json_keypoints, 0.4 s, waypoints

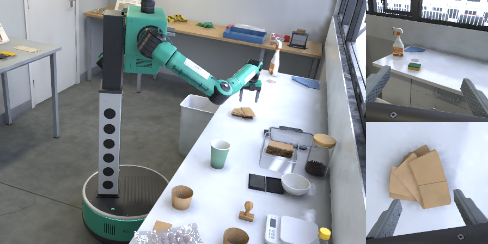R 665 -53 108, 4 6 -100, 99 -10 3, 81. L 255 554 327, 100 -5 -7, -6 -100 -8, 110. Base. Camera -22 -2029 920, 14 89 -44, 99 -11 10
{"right": {"points": [659.9, -60.2, 227.8, 614.5, -48.2, 106.4, 714.9, -58.4, 109.9]}, "left": {"points": [135.9, 559.9, 335.8, 251.8, 489.1, 322.2, 259.1, 618.5, 332.0]}, "base": [0.0, 0.0, 0.000]}

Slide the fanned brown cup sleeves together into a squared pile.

{"right": {"points": [675.4, -48.2, 175.6, 626.5, -49.0, 55.8, 723.5, -47.8, 55.5]}, "left": {"points": [135.9, 560.4, 335.4, 251.8, 489.5, 322.0, 259.2, 618.9, 331.9]}, "base": [0.0, 0.1, 0.000]}
